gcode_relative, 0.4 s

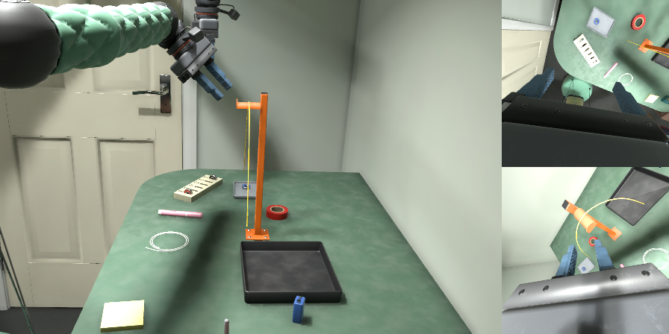R 791 -245 373, 68 -16 -71, -61 -65 -44, 34. L 798 37 398, 0 0 -100, 0 -100 0, 110. Camera 571 -1364 597, 24 91 -34, 97 -24 4

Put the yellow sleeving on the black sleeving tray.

T1 G91 G1 X23.7 Y15.3 Z-16.0 A1.2 B-4.5 C-4.8 S33.7
T2 G91 G1 X-0.2 Y-0.7 Z0.2
